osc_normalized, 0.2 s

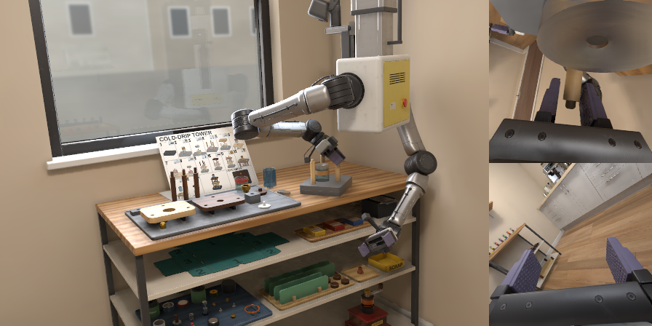R -98 238 682, -7 100 5, 85 8 -52, 94. L 153 6 933, -69 -14 -71, 20 -98 0, 31. Base. Camera -733 1728 1344, 62 -76 -21, -78 -62 -6

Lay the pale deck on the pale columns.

[0.000, 0.000, 0.000, 0.000, 0.000, 0.000, -1.00, 0.007, 0.007, 0.147, 0.000, 0.000, 0.000, 0.35, 0.000, 0.000, 0.000]
